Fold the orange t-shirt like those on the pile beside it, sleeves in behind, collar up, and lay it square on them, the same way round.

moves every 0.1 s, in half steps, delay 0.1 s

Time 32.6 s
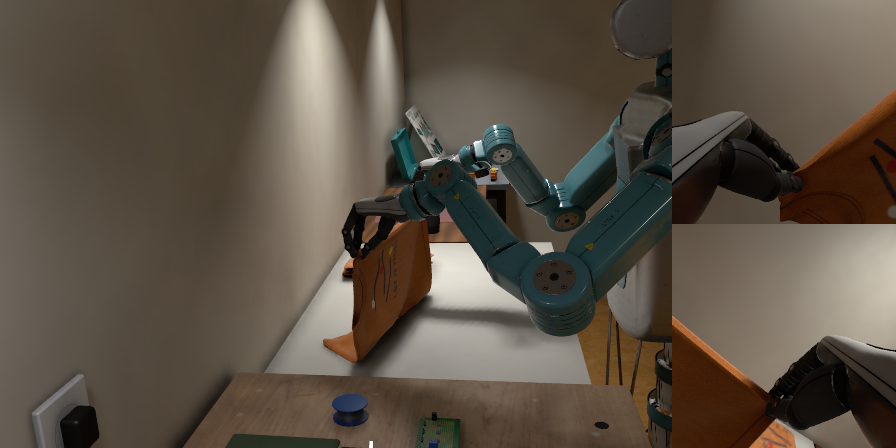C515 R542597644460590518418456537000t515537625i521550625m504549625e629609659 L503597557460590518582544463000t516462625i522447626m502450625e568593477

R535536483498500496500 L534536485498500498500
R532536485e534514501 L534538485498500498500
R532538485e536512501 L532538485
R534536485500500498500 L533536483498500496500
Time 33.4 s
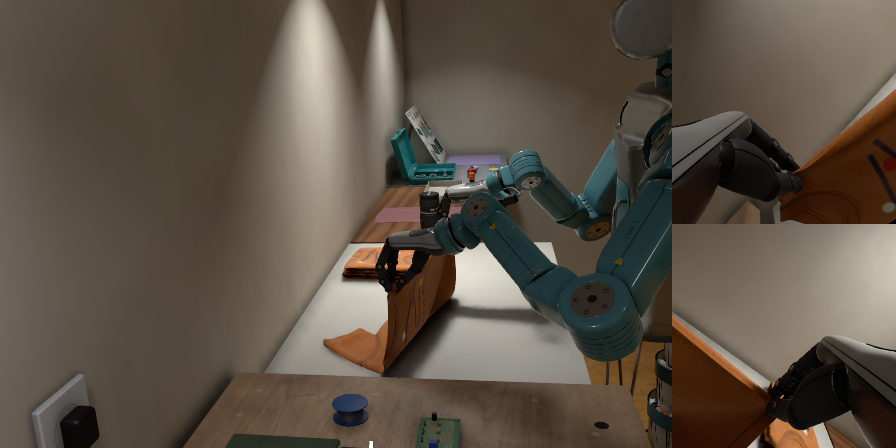C515 R556612637463591517417459538000t515537625i521550625m504549625e646616658 L517612551463591517583541462000t516462625i522447626m502450625e579598466

R532536485 L532536485
R534536485500500498500 L532536485500500498500
R532536485498500498500 L532538485498500496500
R532538485 L532538485
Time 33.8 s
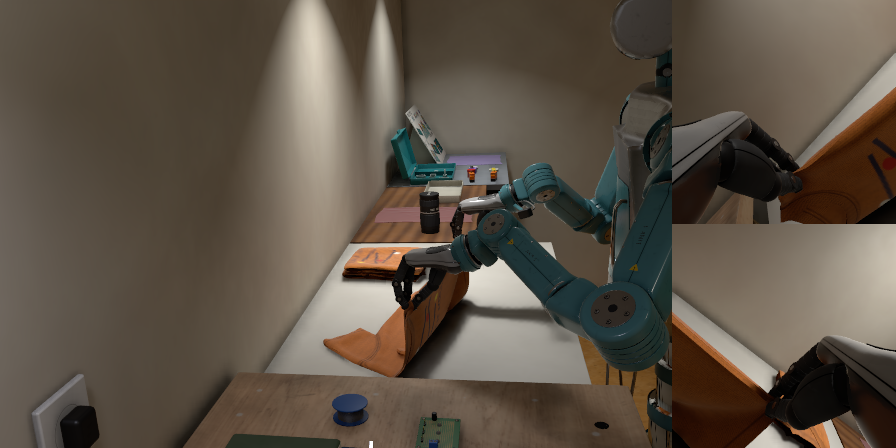C515 R563620634464592516416460538000t515537625i521550625m504549625e654618657 L524620548464592516584539462000t516462625i522447626m502450625e586600462

R532538485498500498500e538502499 L533538483
R535536483e536500499 L535536483500500498500
R532536485500500498500e536500497 L534536485
R532538485500500496500e538500493 L532536485498500498500
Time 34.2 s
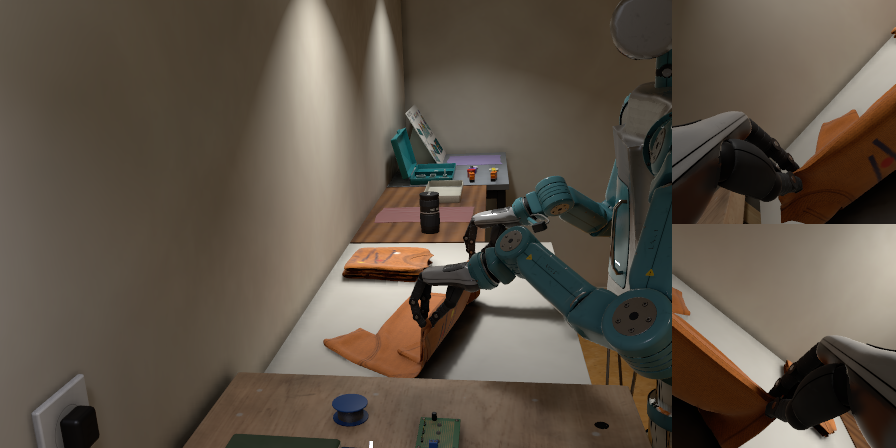C515 R570628631465592516416462538000t515537625i521550625m504549625e663618657 L531628544465592516584538462000t516462625i522447626m502450625e592601458

R534538485e538498493 L532538485498500498500
R535536483498500498500e538498493 L532538485
R532538485498500498500e538498495 L534538485500500498500
R532538485e536496495 L535536483498500496500
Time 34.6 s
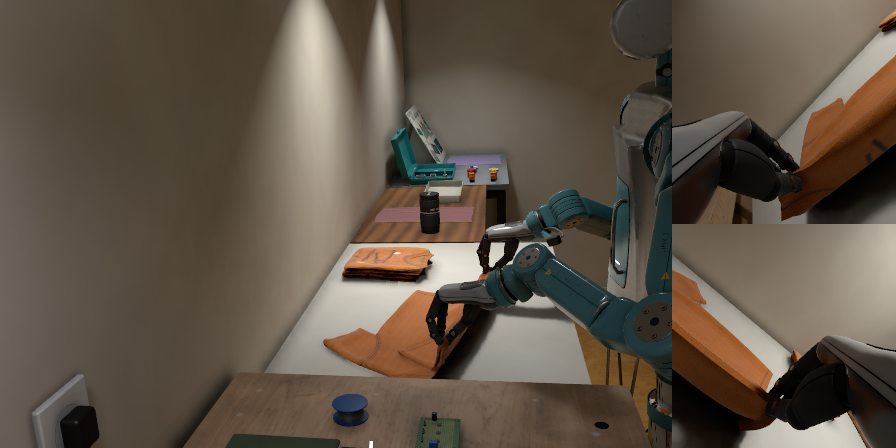C515 R577636628467593515415463538000t515537625i521550625m504549625e671618655 L538635541466593516585537462000t516462625i522447626m502450625e598601454

R534536485500500498500e534494495 L533536483
R532534485498500498500 L532534485t505457476
R530534485 L532534485
R528530487500500498500 L528530487500500498500
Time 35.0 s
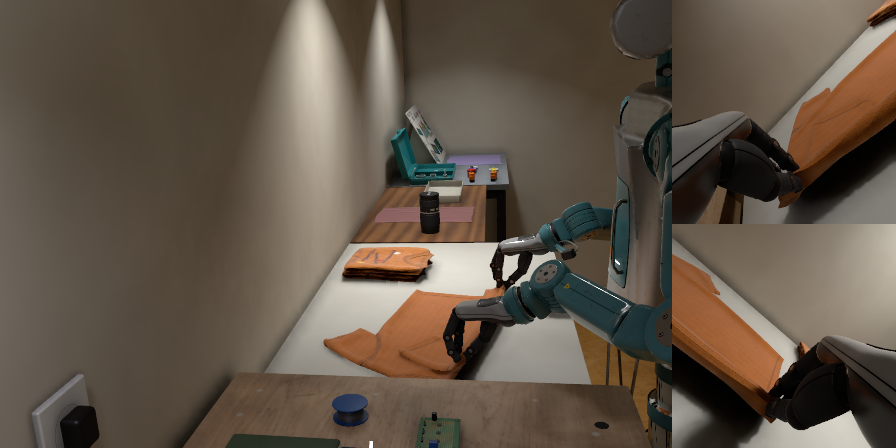C515 R584643625468594514415465539000t515537625i521550625m504549624e678616654 L545643538468593515585535461000t516462625i522447626m502450625e604601451

R526526489500500498500 L524528489498500498500
R518520493 L518520491498500498500e508496492
R512514494 L514514494e504496494
R506508496 L506506498
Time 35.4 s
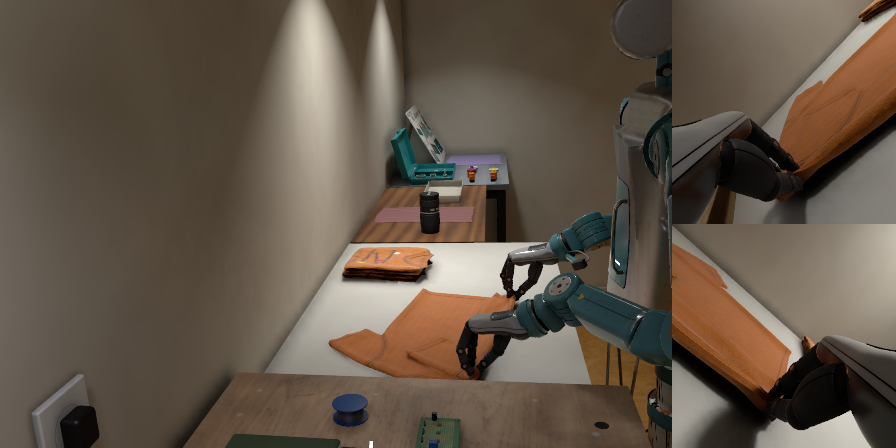C515 R588647623468594514415465539000t515537625i521550625m504549624e682616653 L549647536469594514586534461000t516462625i522447626m502450625e607600450

hold
hold
hold
R502500500498500496500t504536481i497478488m501492494 L500500498500500498500t504462480i497525487m503510494
R504498498496500494500t502516493i499496497m500505499 L502500498498500494500t502483492i499507496m502498498
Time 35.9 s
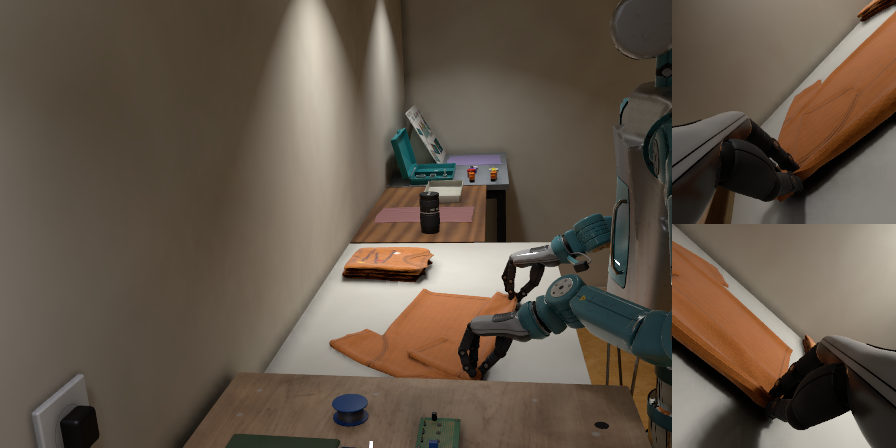C515 R589648623469594514414466539000t515537625i521550625m505549624e682616653 L550648536469594514586534461000t516462625i522447626m502450625e607600450

R504498498496500492500t500491499i500517500m500517500 L504498498496500492500t500509499i500486500m501486500
R502498498496500492500t499481500i500523500m499521501 L504498498496500492500t499519499i500480499m501481500
R502498500496500492500t499478500i500523499m499521501 L504498498496500492500t499523500i499478499m501481500
R502498498496500494500t500487501i500512500m500511501 L502498498496500494500t499514500i499488499m501487500
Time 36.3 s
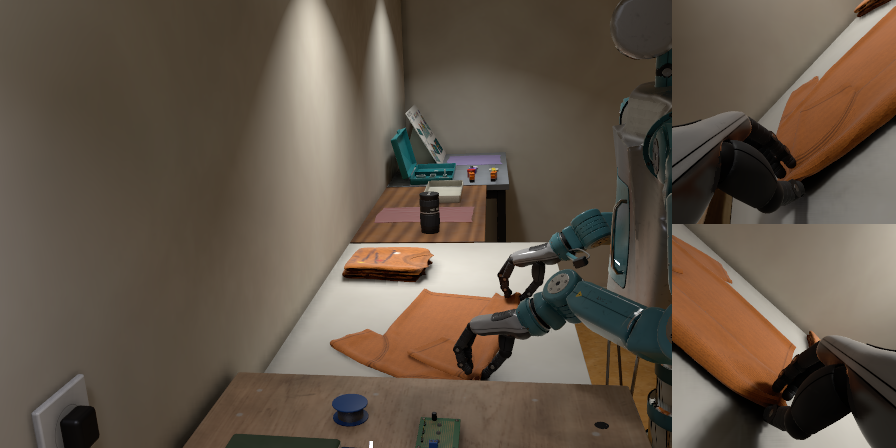C515 R590647622475596511412472540034t515522624i521572625m504571625e681616653 L551647535475596512588528460032t515477624i521429625m504431625e605599450

R504500498498500494500t500496500i500503500 L502498498496500494500t500504500i500497500m500494500
R504500498498500492500 L504500498496500492500
R504498498496500492500t500501500m500499500 L504500498496500492500
R502498500496500492500 L502498498496500492500
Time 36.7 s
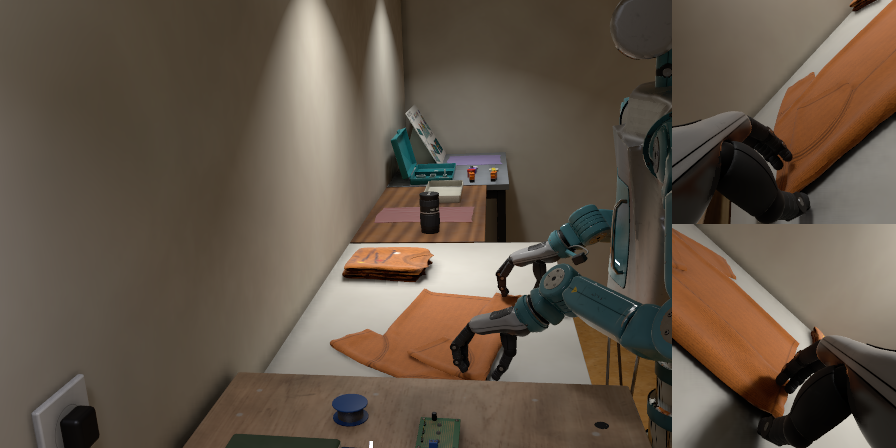C515 R591647622480598509411478540041t515518624i521575625m504575625e680617653 L551647535480598509589522460040t515481624i521425625m504426625e603599450

R502498500496500492500 L502498500496500494500
R502498498496500492500 L502498500496500492500
R500492500494502490500 L500492500496500490500
R494484504494500486500 L494484502494500486500
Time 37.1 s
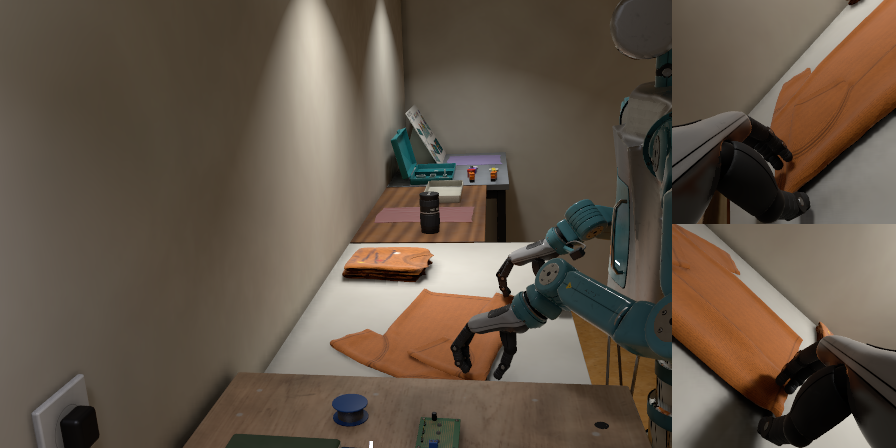C515 R591647621486599506410485541041t515519624i521575625m504574625e677618653 L552646535486599507590516459040t515481624i521426625m504426625e601598451

R488476506493500482500 L490476506491500482500
R484472508491500480500e446510502 L484472508491500480500
R482472507492500484500 L482470509493500482500
R478472509494500488500 L478472511494500488500
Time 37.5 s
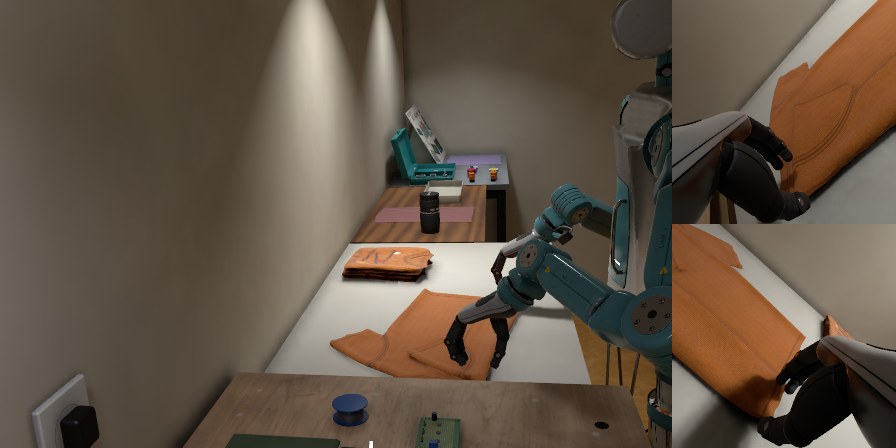C515 R589641623499600501409498541041t515519624i521575625m504574625e668619653 L549641536499600501591501459040t515481624i521426625m504426625e593598455

R474472513496500492500 L472472513496500492500
R466472515496500494500 L466474515496500494500
R459474519498500494500 L459474519
R455476521498500496500 L457476521498500496500
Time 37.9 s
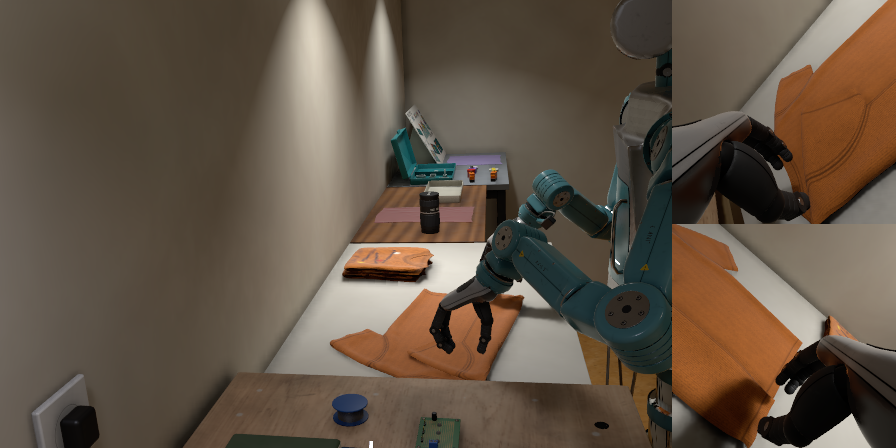C515 R582636625504600498409504541041t515519624i521575625m504574625e657620652 L543636539503600498591496459040t515481624i521426625m504426625e586599461

R459482521 L459480519
R468486515 L466486515
R482492509500500500500 L480492509
hold
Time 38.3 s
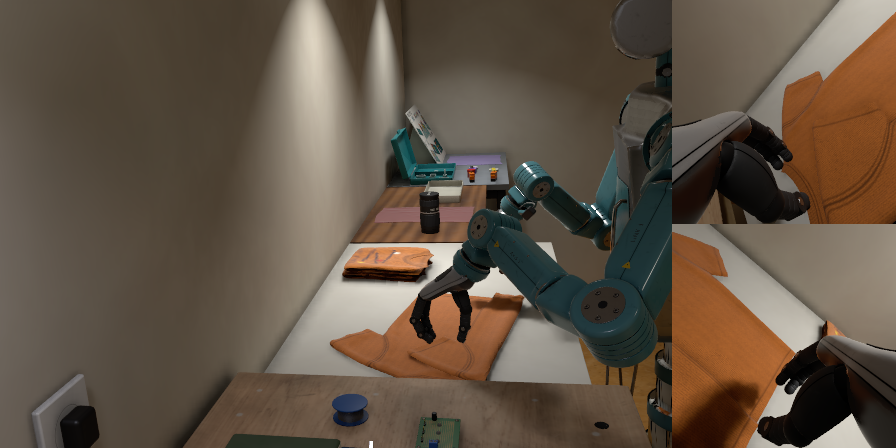C515 R575632629505600498409505541041t515519624i521575625m504574625e650619652 L536632542505600498591495459040t515481624i521426625m504426625e581599466

hold
R500500500
hold
R496500502t500505500i500496500m500495500 L496500504t500498500i500501500
R488500506 L486500514t500493499i500504499m500501500
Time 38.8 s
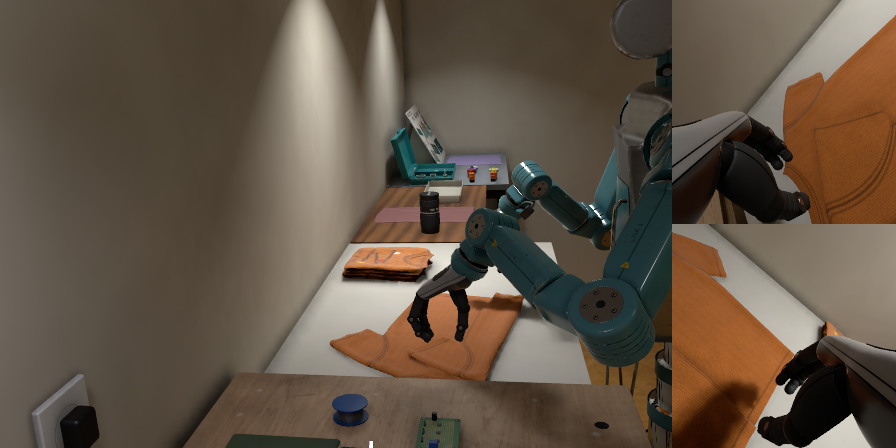C515 R575633629505600498409505541039t515520624i521574625m504573625e650619652 L536632542505600498591495459040t515480624i521426625m504426625e581599466

R476500511502500502500i500496500 L473500527500502502500t500498500i500502500
R466500515502502504500t500503500i500499500 L461502539t500496500i500502500
R461502519t501510498i500494499m500497499 L455502547502502502500t501492499i500505500m500503500e471504547
R457502521502502502500t500501500i500499500m500499500 L450500553502500504500t500500501i500501500m500500501e468500551
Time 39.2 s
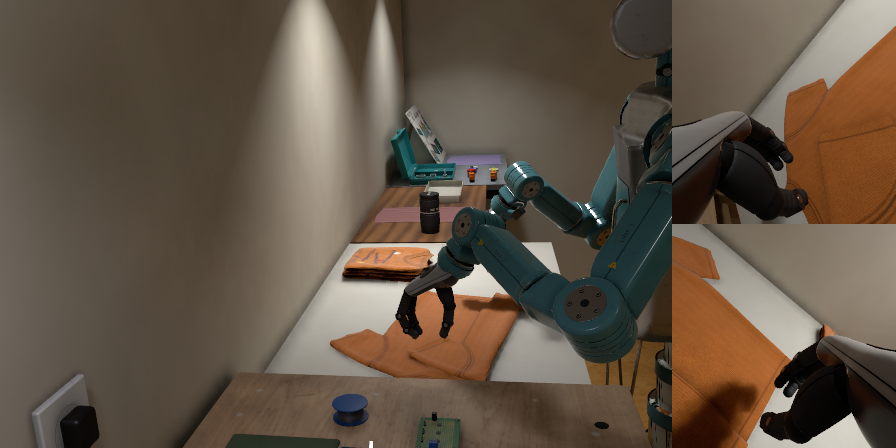C515 R569633632503600499409504542028t516526624i521569625m504569625e646619653 L528633549504600498591496458031t515474624i521430625m504427625e576600474

R457502521502502504500t500507498i500495499m500497499 L450500553502502504500t500504500i500498500m500501500e472500555
R457502521t499496501i500501501m500501501 L450502553502502504500i500497500e476502555
R459504519 L452504551
R459504519500500502500 L452502551502500502500t500501500
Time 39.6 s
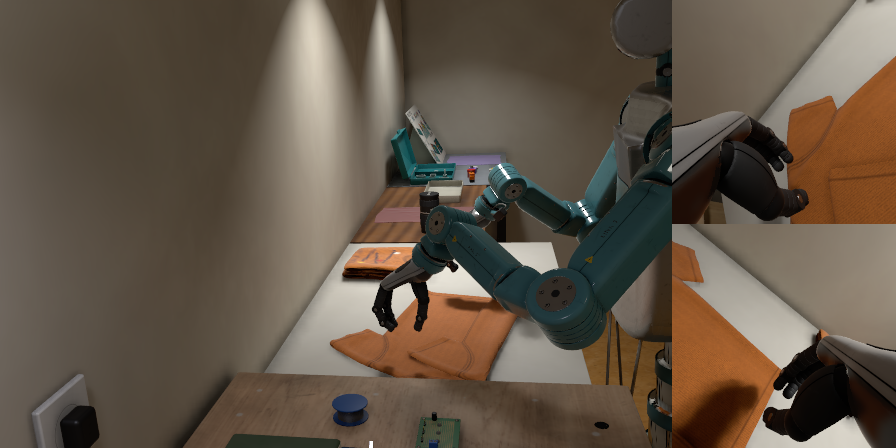C515 R560633636502600499410502543026t515527624i521568625m504568625e641617653 L518633560502600499590498457035t515478624i521428625m504428625e570600486

R461504519502500504500i500501500m500501500 L454502551502500502500
R463504519 L456504551
R465506517 L458506549502500504500
R465508517 L461504547
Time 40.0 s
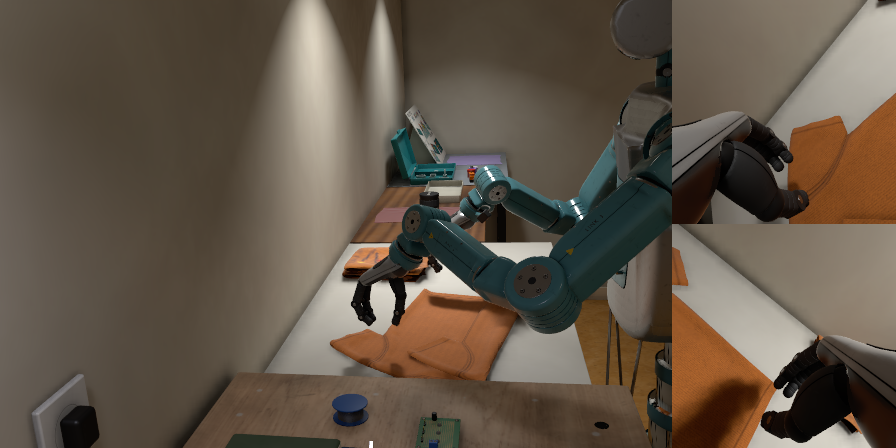C515 R552634640500600500410500543029t515525624i521569625m504569625e636616653 L508634571501600500590499457035t515478624i521428625m504428625e566598498

R467512517 L461508547
R470520515 L463514547
R472528513 L465524543
R474532513e492496502 L469532539
